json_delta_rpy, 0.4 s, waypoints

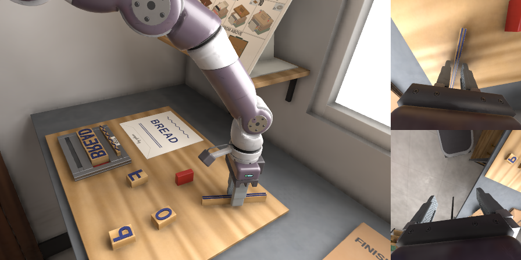R 347 -51 286, 0 0 -100, 0 100 0, 94. L 496 447 35, -1 0 -100, -53 85 0, 26. Base. Camera 569 -28 514, -31 78 -54, 91 40 6

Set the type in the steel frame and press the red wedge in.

{"right": {"rotation": {"roll": 0.1, "pitch": -0.1, "yaw": 0.0}}, "left": {"position": {"x": 0.2, "y": -0.2, "z": -0.2}, "rotation": {"roll": -0.1, "pitch": 0.1, "yaw": 0.0}, "grip": 0.00}}
